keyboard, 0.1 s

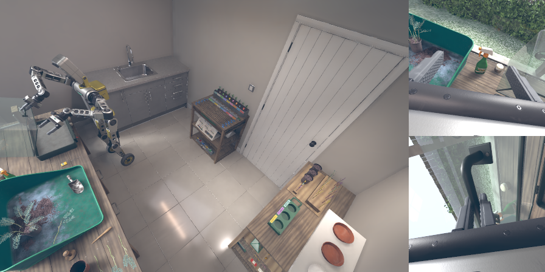R -1451 1077 1161, -64 43 -64, 33 90 27, 12. L -1136 1064 936, -54 25 -81, -83 0 55, 110. Base. Camera 1475, 8 73 68, 99 -11 0

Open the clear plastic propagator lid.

R> a17 r6 s14 k1 q1 x4
